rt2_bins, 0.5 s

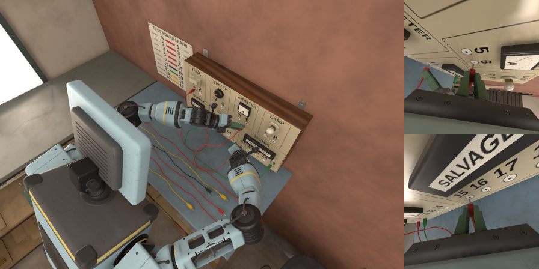R 711 -133 103, 65 39 -65, 1 -86 -50, 12. L 710 -111 273, 65 -66 -38, -1 -50 86, 12. Base. Camera 113 -419 1099, 44 40 -81, 68 -74 0

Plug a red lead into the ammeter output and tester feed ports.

0 137 128 127 128 128 128 255 137 128 128 128 128 128 255 128 128 128
